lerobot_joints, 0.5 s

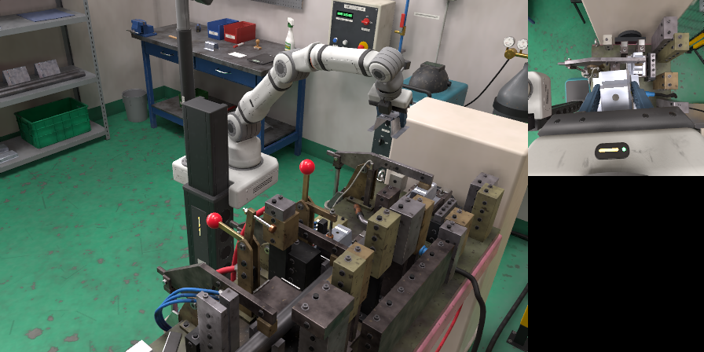R joints 105 36 45 -150 -105 -99, 16 -605 1376, 51 1 -86, 2 -100 0, 54. Torso joints 602. Base. Camera -1234 -1061 1933, 69 51 -51, 60 -80 2
{"j1.pos": 104.5, "j2.pos": 36.1, "j3.pos": 44.8, "j4.pos": -149.6, "j5.pos": -105.4, "j6.pos": -98.9, "grip.pos": 49, "t1.pos": 602.0, "forward.pos": 0.0, "left.pos": 0.0, "turn_left.pos": 0.0}

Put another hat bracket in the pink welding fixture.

{"j1.pos": 104.5, "j2.pos": 36.1, "j3.pos": 44.8, "j4.pos": -149.6, "j5.pos": -105.5, "j6.pos": -98.9, "grip.pos": 40, "t1.pos": 602.1, "forward.pos": -78.6, "left.pos": 0.2, "turn_left.pos": -1.0}
